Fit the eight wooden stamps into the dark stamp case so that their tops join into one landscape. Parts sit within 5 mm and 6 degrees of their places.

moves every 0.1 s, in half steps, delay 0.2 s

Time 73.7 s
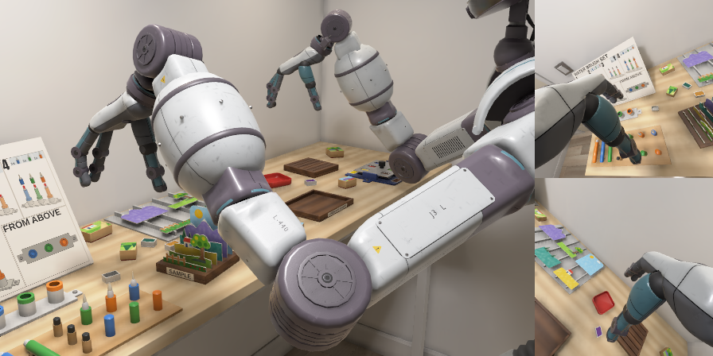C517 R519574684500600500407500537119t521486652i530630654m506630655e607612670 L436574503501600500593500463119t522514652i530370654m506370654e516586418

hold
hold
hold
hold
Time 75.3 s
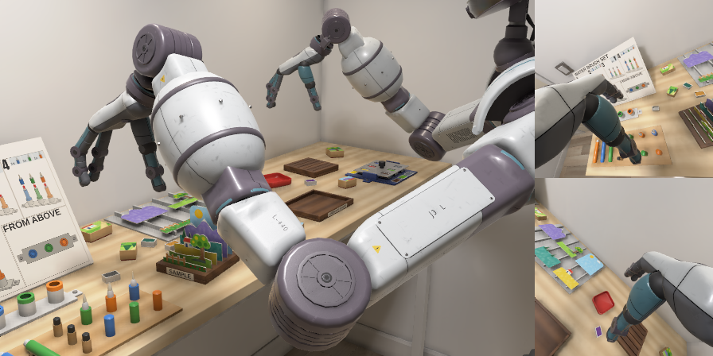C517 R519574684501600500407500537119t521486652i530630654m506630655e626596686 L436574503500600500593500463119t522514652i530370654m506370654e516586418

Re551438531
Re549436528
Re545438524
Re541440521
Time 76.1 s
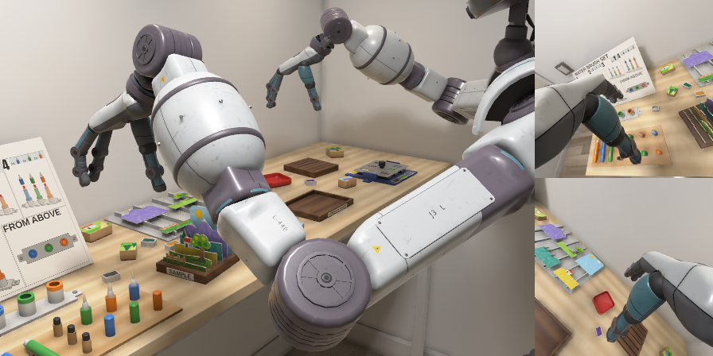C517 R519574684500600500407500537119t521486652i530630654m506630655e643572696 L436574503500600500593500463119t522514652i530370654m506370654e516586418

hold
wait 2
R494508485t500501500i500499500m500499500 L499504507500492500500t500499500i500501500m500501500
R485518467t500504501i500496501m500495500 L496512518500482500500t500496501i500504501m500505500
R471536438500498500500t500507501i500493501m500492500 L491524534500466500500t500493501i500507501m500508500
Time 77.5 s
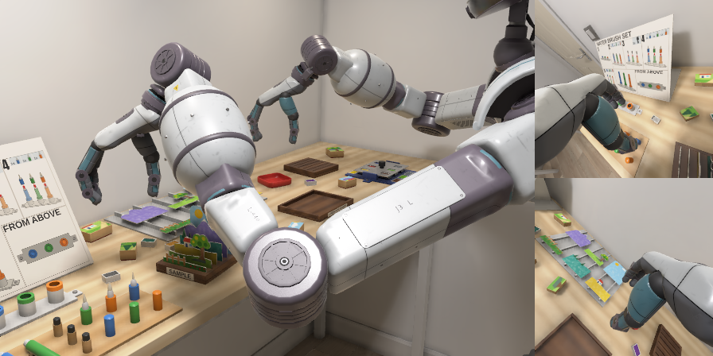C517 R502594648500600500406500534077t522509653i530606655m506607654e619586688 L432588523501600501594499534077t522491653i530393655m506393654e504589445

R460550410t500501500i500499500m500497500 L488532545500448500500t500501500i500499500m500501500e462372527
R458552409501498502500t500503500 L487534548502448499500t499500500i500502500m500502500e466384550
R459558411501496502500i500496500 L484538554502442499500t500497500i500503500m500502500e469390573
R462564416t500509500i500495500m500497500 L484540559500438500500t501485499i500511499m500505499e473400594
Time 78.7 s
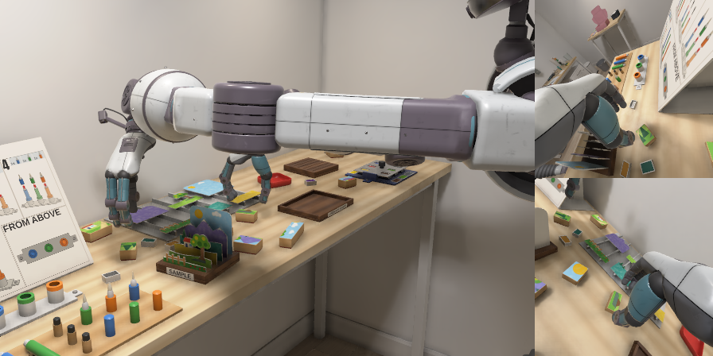C517 R487621614500600500405499531065t521515653i530601655m506601655e600602673 L423611556500600500499500600059t521481653i530402655m506402654e493545498

L497532506e506500524
L501524502e504498507
hold
L499504498
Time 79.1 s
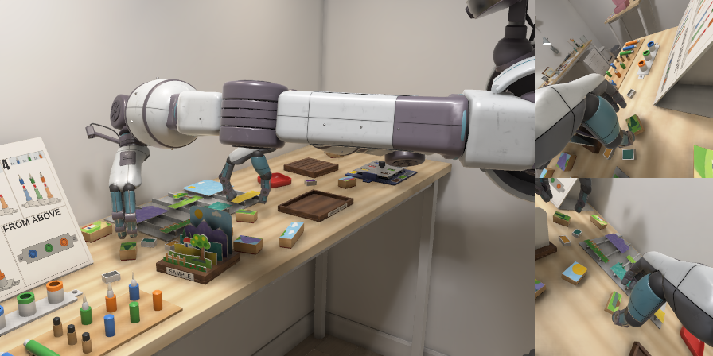C517 R487621614500600500405500531065t521515653i530601655m506601655e600602673 L422620560500600500485500599059t521482653i530402655m506402654e495546506

hold
L500502500
hold
R499504498500498500500
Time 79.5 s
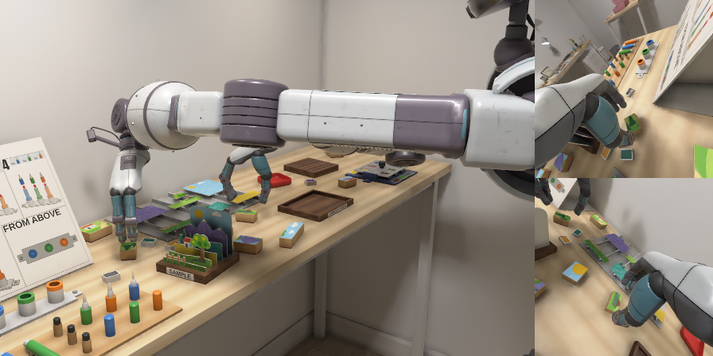C517 R487621614500600500405499531065t521515653i530601655m506601655e600602673 L422621560500600500486500599059t521481653i530402655m506402654e495546506

R497514495
R498528492
R498542492
R500544496
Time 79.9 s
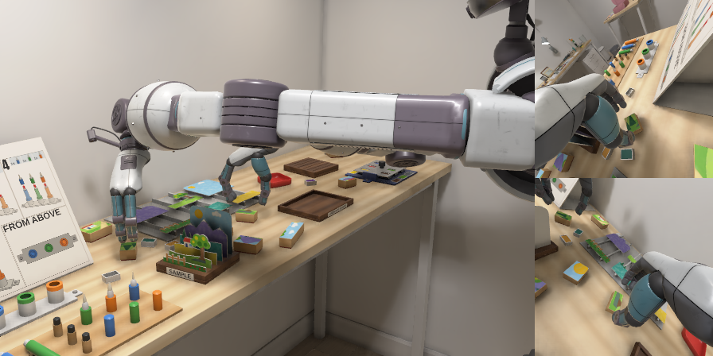C517 R487623613499600500405499530065t521515653i530601655m506601655e600603672 L423620560500600500486500599059t521481653i530402655m506402654e495546506

R499536498
R500522500
hold
hold
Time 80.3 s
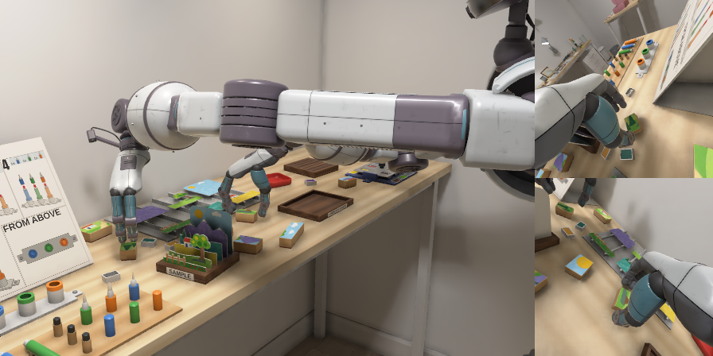C517 R486631613500600500405500530065t521515653i530601655m506601655e602606671 L422620560500600500486500599059t521481653i530402655m506402654e495546506

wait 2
Rt500501500i500499500m500498500
Rt500505500i500495500m500495500
Rm500495500
Rt500505500i500495500m500495500
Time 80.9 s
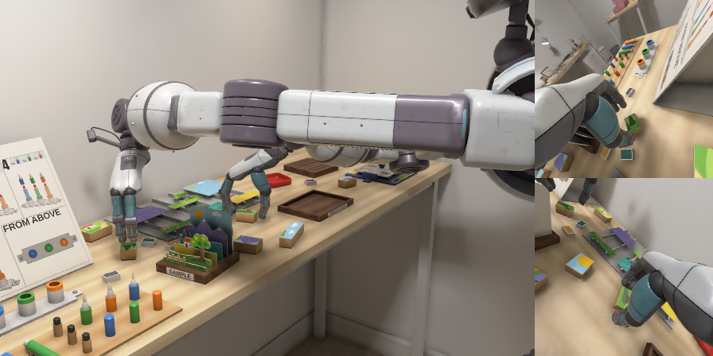C517 R486631613500600500405499530062t521516653i530599655m506599655e602607671 L423620560500600500486500599059t521481653i530402655m506402654e495546506

Rt500504500i500495500m500495500
Rt500504500i500495500m500495500
Rt500504500i500495500m500495500
Rt500504500i500495500m500495500
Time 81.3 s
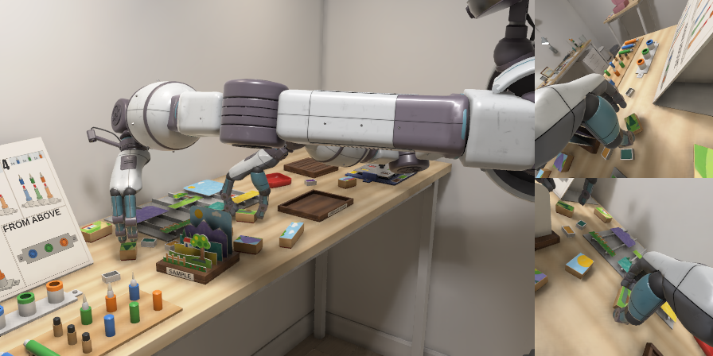C517 R486631613500600500405499530050t522522653i530593655m506592655e602607671 L423621560500600500486500599059t521481653i530402655m506402654e495546506

Rt500501500i500499500m500499500
Rt500506499i500497499m500499499
Rt500511498i500495499m500498499
Rt500512498i500493499m500496499
R500498500
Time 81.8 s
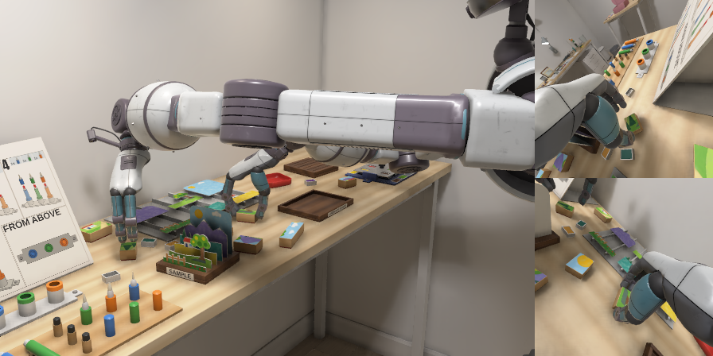C517 R486631613500600500405499530047t522523653i530591655m506591655e602607671 L423621560500600500486500599059t521481653i530402655m506402654e495546506

R500484500t501512499i500491499m500494499
R500466500t501512498
R505444502500496500500
R516430505500490500500
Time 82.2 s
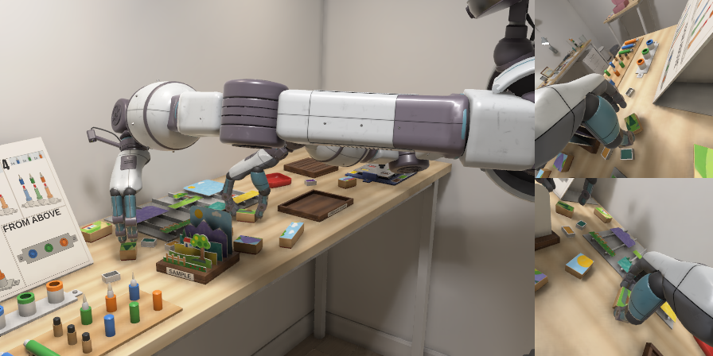C517 R486629613499600500405499530046t521524653i530590655m506590655e601605671 L422621560500600500486500599059t521481653i530402655m506402654e495546506

R540430519500478500500e530458538
R567444532500464500500
R592468544499452498500
R606486549499444498500
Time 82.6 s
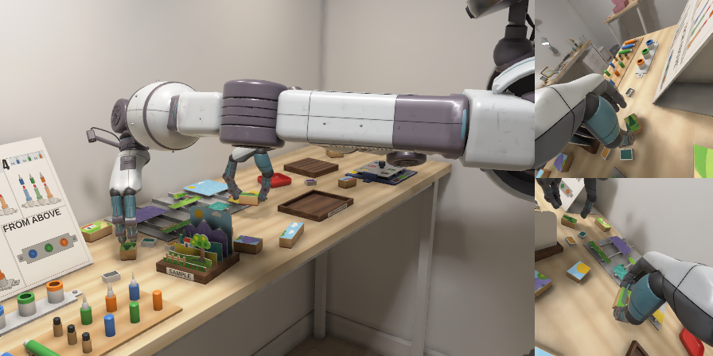C517 R491616615499600501402499520046t522523653i530590655m506590655e607598678 L422621560500600500486500599059t521481653i530402655m506402654e495546506

R613500553499440498500
R613502553499438498500
R613502550497438499500
R613500550496438497500
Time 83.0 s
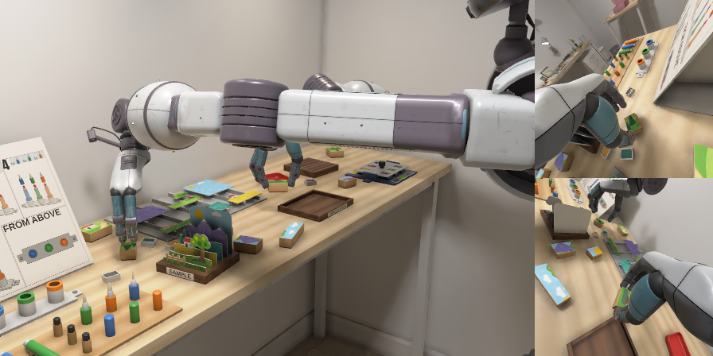C517 R512613624499600501402499482046t522523653i530590655m506590655e634590690 L423620560500600500486500599059t521481653i530402655m506402654e495546506

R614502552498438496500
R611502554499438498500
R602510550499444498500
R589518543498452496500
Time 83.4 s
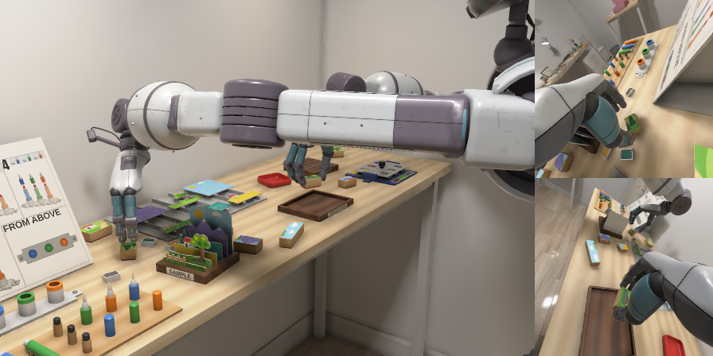C517 R535613634499600501418500443046t522523653i530590655m506590655e660576695 L423620560500600500486500599059t521481653i530402655m506402654e495546506

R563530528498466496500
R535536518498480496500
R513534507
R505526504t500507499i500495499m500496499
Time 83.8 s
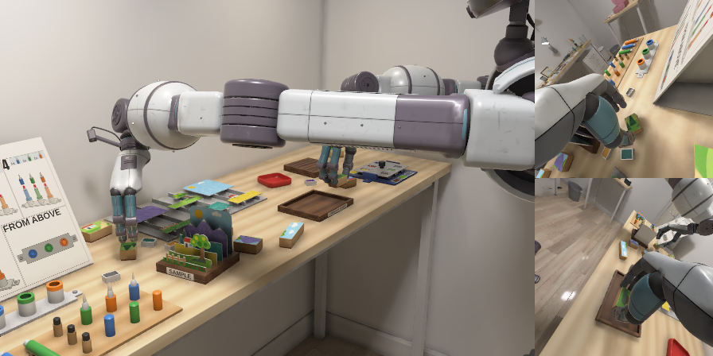C517 R550617641498600500438499422038t522528653i530586654m506588654e672569695 L423620560500600500486500599059t521481653i530402655m506402654e495546506

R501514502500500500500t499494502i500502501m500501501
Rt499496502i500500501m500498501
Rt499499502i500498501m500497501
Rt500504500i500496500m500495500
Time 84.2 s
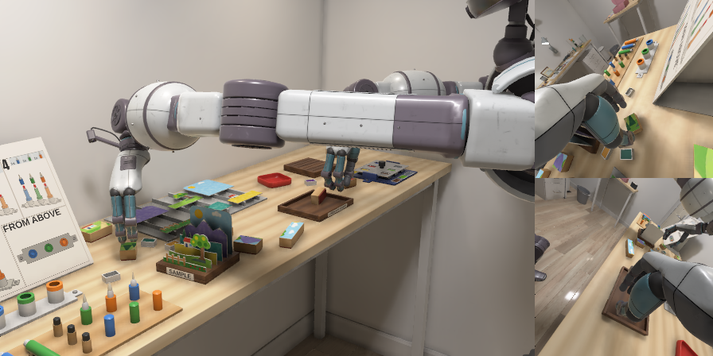C517 R551621641499600500439499420029t522533652i530582654m506585654e673569694 L422621560500600500486500599059t521481653i530402655m506402654e495546506

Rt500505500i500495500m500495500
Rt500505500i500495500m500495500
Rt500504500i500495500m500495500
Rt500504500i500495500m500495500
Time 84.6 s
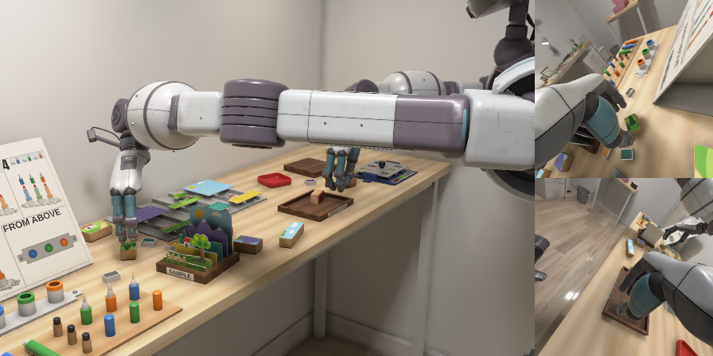C517 R551621641499600500439499420022t522536653i530578655m506579655e673569694 L422621560500600500486500599059t521481653i530402655m506402654e495546506

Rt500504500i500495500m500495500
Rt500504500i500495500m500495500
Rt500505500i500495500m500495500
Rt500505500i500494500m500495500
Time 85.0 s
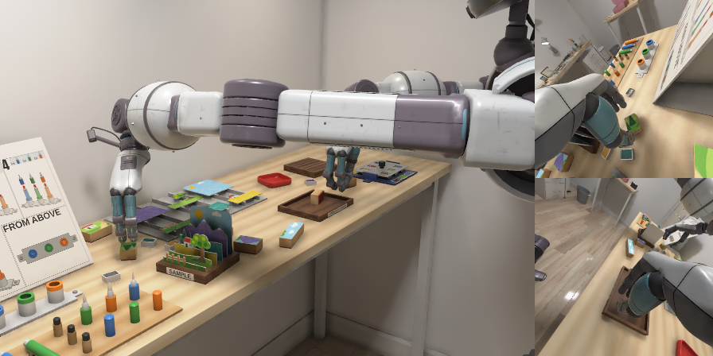C517 R552621641499600500439500420011t522541653i530571655m506573655e673569694 L423620560500600500486500599059t521481653i530402655m506402654e495546506

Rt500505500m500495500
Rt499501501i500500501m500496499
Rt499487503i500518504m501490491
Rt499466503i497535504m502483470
